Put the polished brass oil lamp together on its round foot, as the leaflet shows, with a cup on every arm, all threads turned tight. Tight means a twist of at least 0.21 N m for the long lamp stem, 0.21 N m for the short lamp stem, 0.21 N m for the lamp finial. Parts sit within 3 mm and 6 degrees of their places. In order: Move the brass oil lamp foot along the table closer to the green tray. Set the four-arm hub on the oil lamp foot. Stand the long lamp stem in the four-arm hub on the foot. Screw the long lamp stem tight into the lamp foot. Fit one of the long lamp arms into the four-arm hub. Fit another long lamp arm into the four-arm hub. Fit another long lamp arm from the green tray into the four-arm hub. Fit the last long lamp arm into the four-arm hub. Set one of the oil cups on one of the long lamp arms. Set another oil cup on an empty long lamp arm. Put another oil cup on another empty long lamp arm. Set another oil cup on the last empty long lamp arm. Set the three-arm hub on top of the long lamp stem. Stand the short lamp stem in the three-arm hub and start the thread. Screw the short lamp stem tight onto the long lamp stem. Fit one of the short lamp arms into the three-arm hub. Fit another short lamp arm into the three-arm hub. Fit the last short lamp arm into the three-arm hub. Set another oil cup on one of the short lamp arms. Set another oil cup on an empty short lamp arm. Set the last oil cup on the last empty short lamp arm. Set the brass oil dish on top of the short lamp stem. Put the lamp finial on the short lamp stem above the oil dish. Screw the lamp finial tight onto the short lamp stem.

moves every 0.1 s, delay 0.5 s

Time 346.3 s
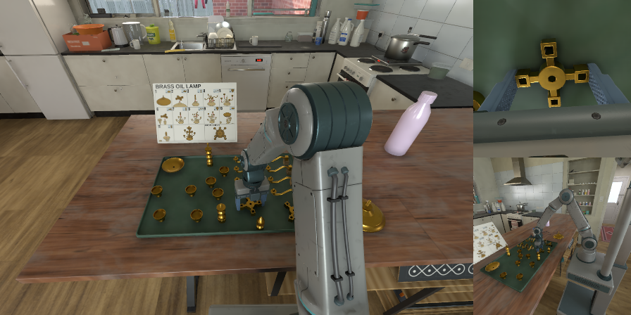C541 R512659368500600500598500522083e528535311

R568478497500502500500
R570483497500502500500
R571488497500502499500
R572490496500503499500
R571493496
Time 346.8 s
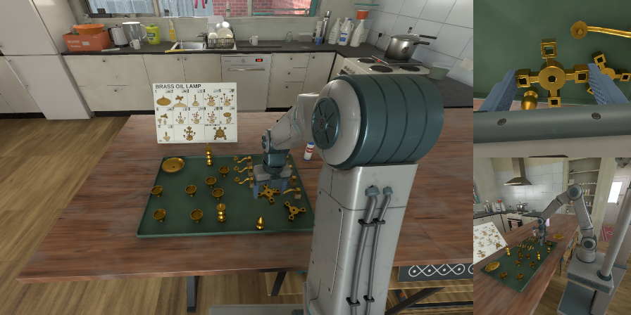C541 R533640367499600500598501520083e537528298

R572495496500502500500
R572498497500502500500
R572500497500503499500
R571503496
R568505496501502499500
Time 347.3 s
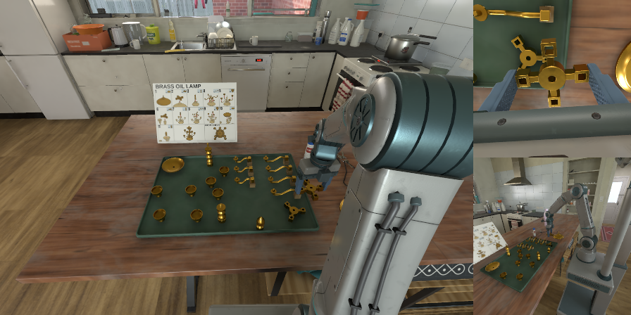C541 R565635366500600500599500516083e544527295

R556509497
R541511498500502500500
R521508499
R507503500
hold
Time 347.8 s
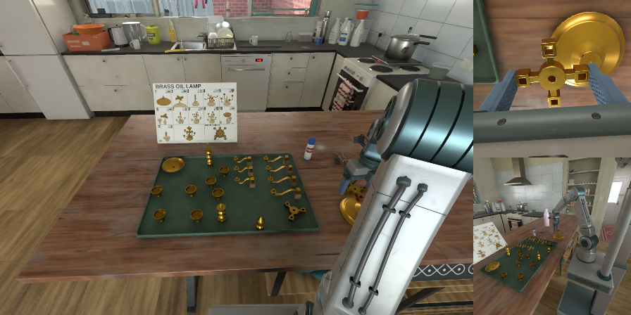C541 R604635364500600500599500513083e559533303

hold
hold
hold
hold
hold
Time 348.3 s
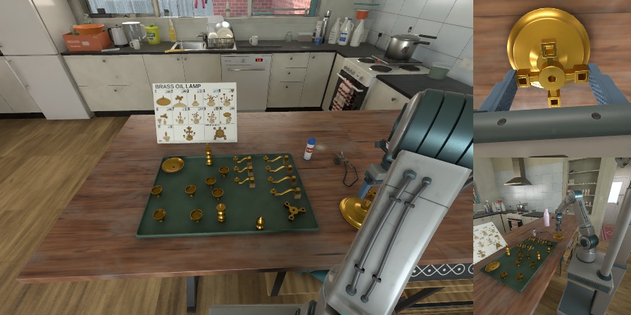C541 R615639364499600500599501511083e565536306

hold
R499499499
R498500497
R497501496
R497502496500499500500
R497502497
R498503497
R499504498
R500505499
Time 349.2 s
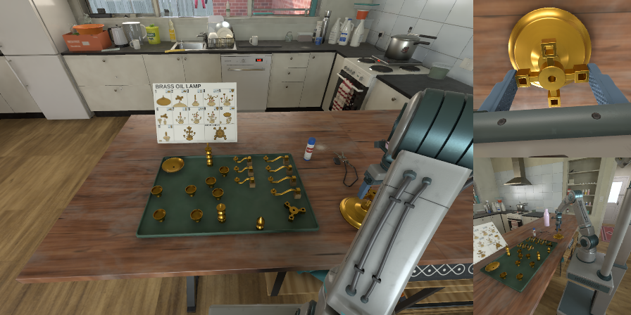C541 R614639364500600500599500511083e564536306

R500505500
R500505500
R500505500
R500505500
R500504500
